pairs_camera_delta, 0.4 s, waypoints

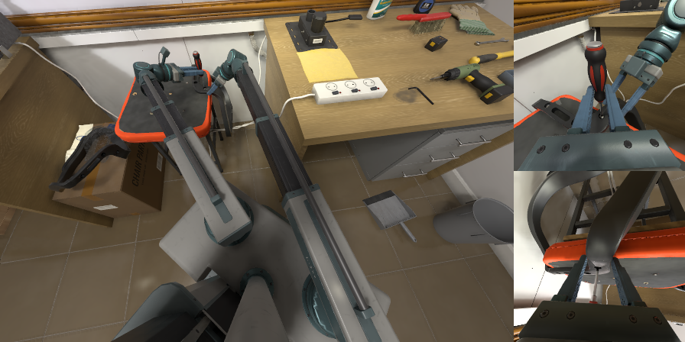R -234 -422 907, -64 15 76, -27 87 -40, 47. L -271 -472 827, 71 -39 58, 65 68 -34, 20. Camera 1211, 0 -45 -89

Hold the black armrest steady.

R: position x=+1 y=-1 z=+1 rotation rx=+0.0 ry=+0.3 rz=+1.0 grip=-9 | L: position x=-1 y=+0 z=+1 rotation rx=+0.3 ry=+12.9 rz=+25.3 grip=-20
